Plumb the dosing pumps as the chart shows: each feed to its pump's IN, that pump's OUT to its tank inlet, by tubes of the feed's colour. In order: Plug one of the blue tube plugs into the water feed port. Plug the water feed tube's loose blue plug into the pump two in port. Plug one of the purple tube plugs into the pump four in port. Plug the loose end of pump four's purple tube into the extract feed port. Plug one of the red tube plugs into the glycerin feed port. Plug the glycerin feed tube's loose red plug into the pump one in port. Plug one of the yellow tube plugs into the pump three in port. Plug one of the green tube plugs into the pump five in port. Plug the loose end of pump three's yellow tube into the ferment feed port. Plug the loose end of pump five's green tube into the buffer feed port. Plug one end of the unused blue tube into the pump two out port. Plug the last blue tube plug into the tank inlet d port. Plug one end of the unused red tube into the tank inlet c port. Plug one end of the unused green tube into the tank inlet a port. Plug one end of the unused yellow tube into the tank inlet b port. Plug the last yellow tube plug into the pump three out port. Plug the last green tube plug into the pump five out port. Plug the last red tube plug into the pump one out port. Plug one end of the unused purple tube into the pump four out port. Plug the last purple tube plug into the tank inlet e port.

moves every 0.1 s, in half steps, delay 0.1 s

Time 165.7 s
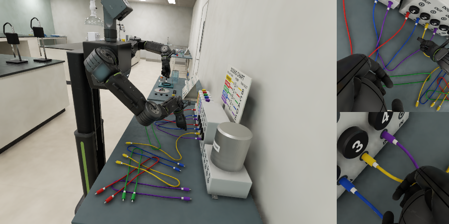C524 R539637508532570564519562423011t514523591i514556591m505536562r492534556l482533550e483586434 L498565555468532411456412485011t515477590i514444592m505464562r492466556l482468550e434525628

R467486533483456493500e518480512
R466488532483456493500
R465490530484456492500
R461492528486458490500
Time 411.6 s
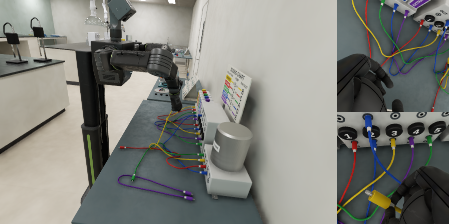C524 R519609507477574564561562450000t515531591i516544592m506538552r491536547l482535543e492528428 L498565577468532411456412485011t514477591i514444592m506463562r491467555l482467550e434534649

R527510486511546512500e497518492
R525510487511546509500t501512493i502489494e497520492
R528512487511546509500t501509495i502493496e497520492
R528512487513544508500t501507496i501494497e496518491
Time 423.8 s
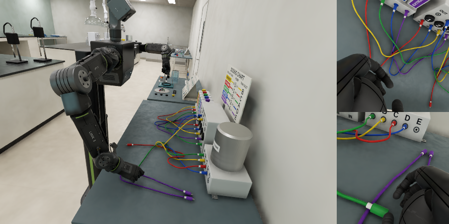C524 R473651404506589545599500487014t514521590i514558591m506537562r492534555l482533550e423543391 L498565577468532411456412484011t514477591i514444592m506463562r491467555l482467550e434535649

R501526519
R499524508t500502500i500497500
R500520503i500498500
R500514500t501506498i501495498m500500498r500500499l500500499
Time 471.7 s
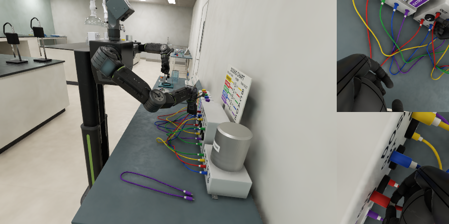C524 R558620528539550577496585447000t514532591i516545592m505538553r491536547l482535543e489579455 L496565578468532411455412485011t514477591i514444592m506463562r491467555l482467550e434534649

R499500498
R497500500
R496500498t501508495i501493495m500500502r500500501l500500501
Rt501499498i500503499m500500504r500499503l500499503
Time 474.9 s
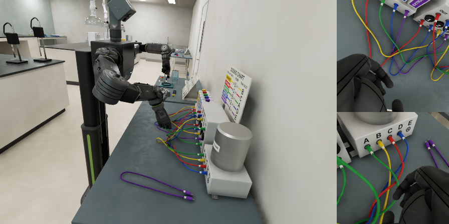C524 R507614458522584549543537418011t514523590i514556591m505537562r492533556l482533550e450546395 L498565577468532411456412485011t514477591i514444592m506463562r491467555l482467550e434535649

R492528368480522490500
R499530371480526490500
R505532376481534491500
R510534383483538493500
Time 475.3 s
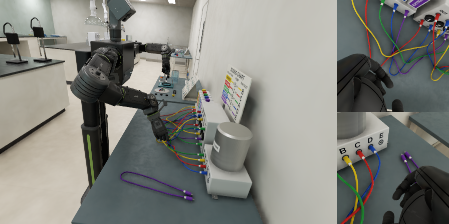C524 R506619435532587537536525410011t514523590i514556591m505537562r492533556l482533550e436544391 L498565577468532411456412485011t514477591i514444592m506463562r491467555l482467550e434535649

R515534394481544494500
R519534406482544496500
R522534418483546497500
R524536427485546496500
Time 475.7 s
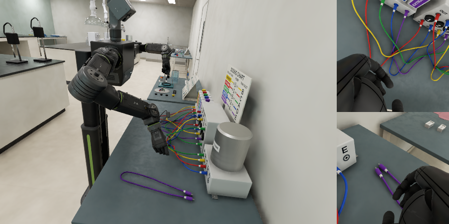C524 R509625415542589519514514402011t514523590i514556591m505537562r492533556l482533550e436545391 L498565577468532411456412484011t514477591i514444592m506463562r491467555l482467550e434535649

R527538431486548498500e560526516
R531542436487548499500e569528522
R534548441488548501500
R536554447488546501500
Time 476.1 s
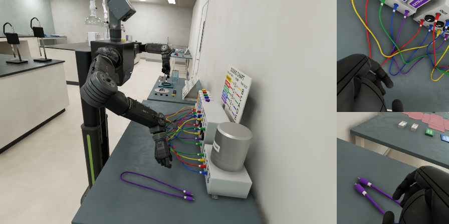C524 R514632402545589500487506401011t514523590i514556591m505537562r492533556l482533550e445549394 L498565577468532411456412484011t514477591i514444592m506463562r491467555l482467550e434534649

R536556457491540501500e566552537
R533556467493532500500e554556538
R525548480496524501500e538548532
R516538488e529538526
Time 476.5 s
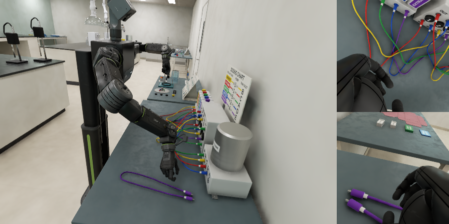C524 R520642393542589484464501407011t514523590i514556591m505537562r492533556l482533550e456557399 L498565577468532411456412484011t514477591i514444592m506463562r491467555l482467550e434534649

R509522496500508500500e517526517
Re509512509
R500502500
hold
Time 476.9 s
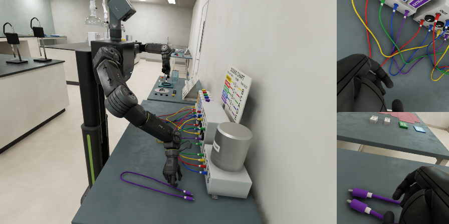C524 R523647391541589481457500410011t514523590i514556591m505537562r492533556l482533550e460562403 L498565577468532411456412484011t514477591i514444592m506463562r491467555l482467550e434534649

hold
R508506497
R517514493501500502500
R523522488501498504500
R528526485501498504500
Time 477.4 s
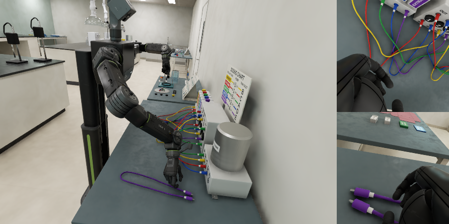C524 R524648391541589481457500410011t514523590i514556591m505537562r492533556l482533550e461563404 L498565577468532411456412485011t514477591i514444592m506463562r491467555l482467550e434534649

R528526487
R522526489501500502500
R513524494
R505524497t500502500i500497500
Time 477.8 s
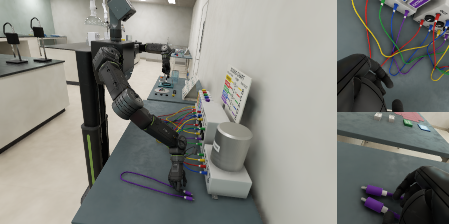C524 R529653388539590482458500409011t514523590i514556591m505537562r492533556l482533550e465566408 L498565577468532411456412484011t514477591i514444592m506463562r491467555l482467550e434534649

R499518498i500498500
R497514500t501506498i501495498m500500498r500500498l501500499
Rt501500500i500499500m499500500r500500499l501500500
Rt501504498i501495498m500500499r500500499l500500499
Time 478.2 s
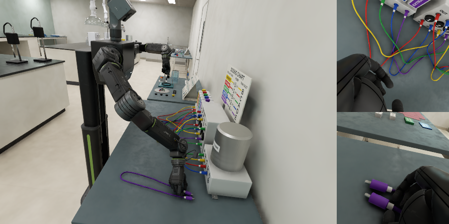C524 R529656388539590482458500409007t514525590i515554591m505536562r492533555l482533550e466569410 L498565577468532411456412485011t514477591i514444592m506463562r491467555l482467550e434534649

Rt500498501i500500501m500500501r500500501l500500501
Rt499500500i500498500
R500502500t500504499i501495499m500500498r500501498l500500499
Rt500503501i500496501m500500501r500501500l500500501
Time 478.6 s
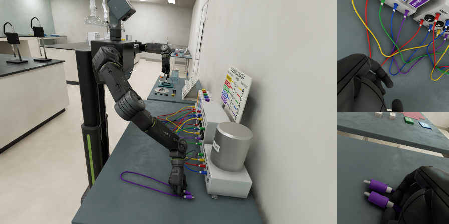C524 R529657388539590482458500409005t515526590i515552591m505536562r492533555l482533550e466569410 L498565577468532411456412485011t514477591i514444592m506463562r491467555l482467550e434534649

Rt500503501i500496501m500500501
Rt500502501i500497501r500500501l500500501
Ri501495500
Rt500498500
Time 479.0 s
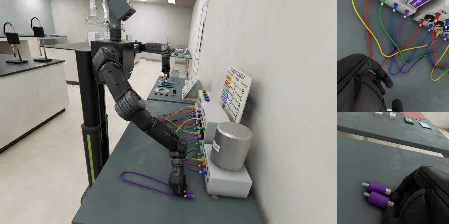C524 R529657388539590482458500409000t515530590i515549592m505536562r492534555l482533550e467569410 L498565577468532411456412485011t514477591i514444592m506463562r491467555l482467550e434534649

Rt500503499i500496498
Rt501508496i501492495m500500498r500500498l501500498
Rt501513493i502489493m500500497
Rr500500498
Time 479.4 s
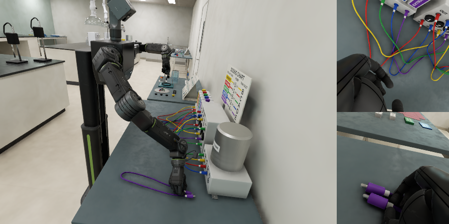C524 R530657388539590482458500409000t515530590i516546591m505536562r492534555l482533550e467569410 L498565577468532411456412485011t514477591i514444592m506463562r491467555l482467550e434534649

Rm500500497r500500498l501500498
Rm500500497r500500498
Rr500500498l500500498
Rm500500497r500500498l500500498
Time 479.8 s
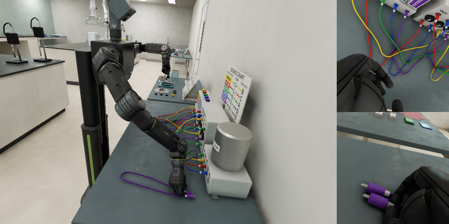C524 R530657388539590482458500409000t515531590i516546591m505536558r492534552l483533547e467569410 L498565577468532411456412485011t514477591i514444592m506463562r491467555l482467550e434534649

R498496501
R498486501t501512494m500500497r500500498l500500498
R498472501
R497460500m500501498r500500498l500501498
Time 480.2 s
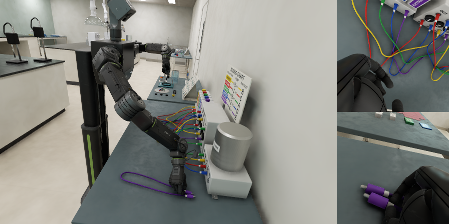C524 R530655388539590482458500409000t515531590i516546591m505537555r492534550l482533545e466568410 L498565577468532411456412485011t514477591i514444592m506463562r491467555l482467550e434534649

R497450500
R497446500e492466479
R497460500r500501499l500501499
R499478498
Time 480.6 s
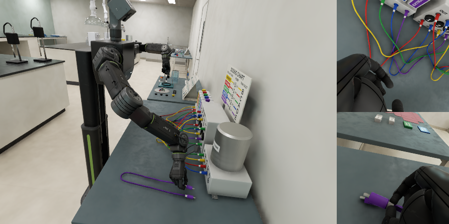C524 R529647388539590482458500409000t515531590i516546591m505537553r492534548l482534543e464564406 L498565577468532411456412485011t514477591i514444592m506463562r491467555l482467550e434534649

hold
hold
Rr499501499
hold
R493494507500494500500
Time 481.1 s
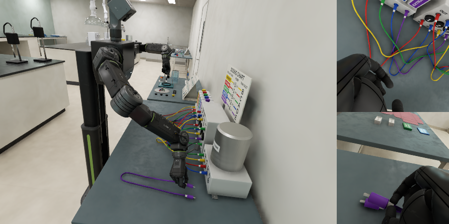C524 R530646388539590482458500409000t515531590i516546591m505537553r492535547l482535543e464562405 L498565577468532411456412485011t514477591i514444592m506463562r491467555l482467550e434534649

R488488518500486500500
R479480537500476497500
R469474554500466497500
R461472569502458496500
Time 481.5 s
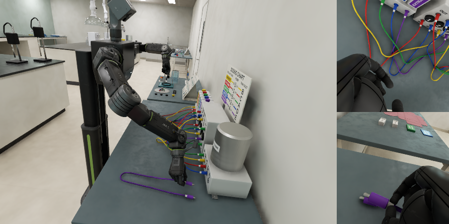C524 R528644391540590485464500407000t515531590i516546591m505537553r491536547l482535543e462561403 L498565577468532411456412485011t514477591i514444592m506463562r491467555l482467550e434534649

R455472579502456496500
R452472584505454497500
R451474589505454497500
R447476594506452498500
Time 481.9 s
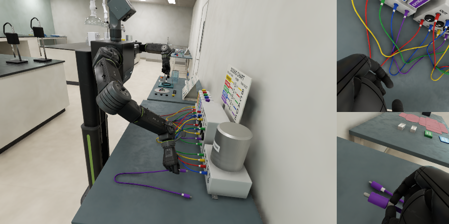C524 R521640404544590496488501401000t515531590i516546591m505537553r491536547l482535543e453557398 L498565577468532411456412485011t514477591i514444592m506463562r491467555l482467550e434534649

R443478599507452500500
R441480603508454501500e472484488
R439480607508454501500
R440480612510454503500
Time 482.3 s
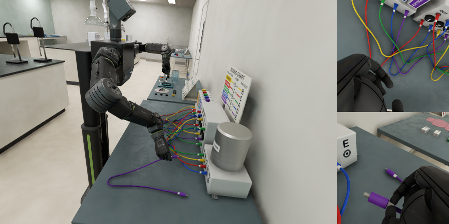C524 R512636421544589511516505401000t515531590i516546591m505537553r491536547l482535543e446554395 L498565577468532411456412485011t514477591i514444592m506463562r491467555l482467550e434534649

R438482613510456503500
R440482616511458505500
R441484618511460505500
R447484619512462506500e523520511
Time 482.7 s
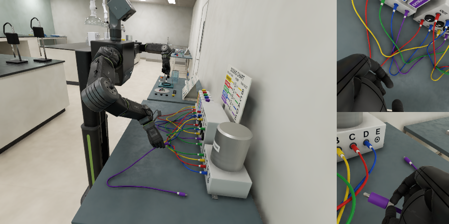C524 R502632440537589526541510409000t515531590i516546591m505537553r491536547l482535543e444554394 L498565577468532411456412485011t514477591i514444592m506463562r491467555l482467550e434534649

R450484619510464507500e536524516
R458486611511470509500e543526519
R467486592509476509500
R479488577509482509500
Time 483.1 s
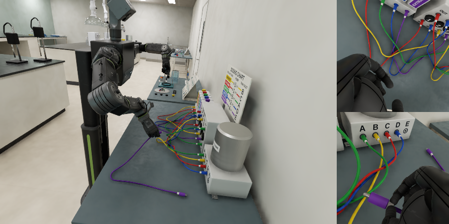C524 R493630461527588539558517421000t515531590i516546591m505537553r491536547l482535543e449558397 L498565577468532411456412485011t514477591i514444592m506463562r491467555l482467550e434534649

R484488570510486507500e573496529
R496482577513488511500e605476543
R509474592514490517500e617472554
R533468594519496523500e600474554
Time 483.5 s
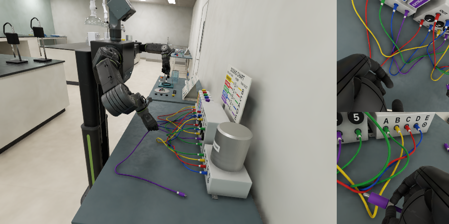C524 R490627475518587546564525428000t515531590i516546591m505537553r491536547l482535543e460559402 L498565577468532411456412484011t514477591i514444592m506463562r491467555l482467550e434534649

R556462585524504527500e575472547
R571462562527514527500
R577464539529522526500
R574470518529528524500
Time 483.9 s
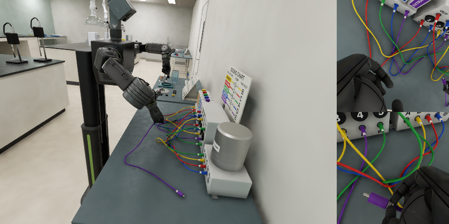C524 R498622490507582556559543431000t514531590i516546591m505537553r491536547l482535543e475555410 L498565577468532411456412485011t514477591i514444592m506463562r491467555l482467550e434534649

R571474503528532522500
R569480493527534517500
R566484485526536516500e494488492
R563488482526538513500e493490490
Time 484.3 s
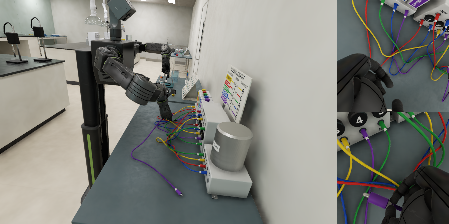C524 R510617493507573568539561431000t514531590i516546591m505537553r491536547l482535543e476551411 L498565577468532411456412485011t514477591i514444592m506463562r491467555l482467550e434534649

R564490479527538510500
R565494478526538509500
R566498475525538507500
R572504473525538507500
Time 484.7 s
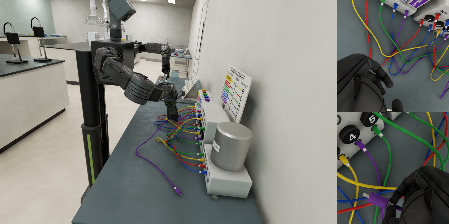C524 R522615490518562576519574435000t514531590i516546591m505537553r491536547l482535543e475551409 L498565577468532411456412485011t514477591i514444592m506463562r491467555l482467550e434535649

R581512472523540505500
R583520472520536503500
R579524476516532501500e518518522
R563524482509524499500e521512522
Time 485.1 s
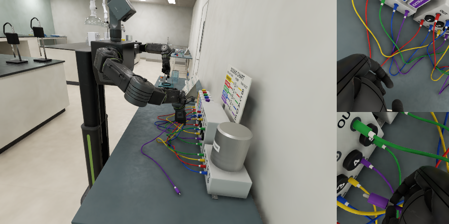C524 R536617486533553578502582443000t514531590i516546591m505537553r491536547l482535543e475553410 L498565577468532411456412485011t514477591i514444592m506463562r491467555l482467550e434535649

R546520489504516499500
R525514494
R512506496
hold
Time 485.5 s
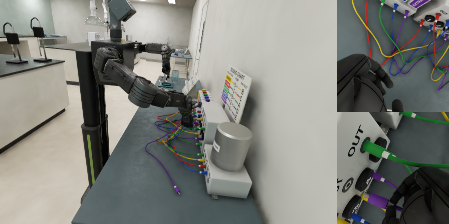C524 R546620483542550576496585447000t514531590i516546591m505537553r491536547l482535543e478555413 L498565577468532411456412485011t514477591i514444592m506463562r491467555l482467550e434535649

R499500498
hold
hold
R507500500
R518498497
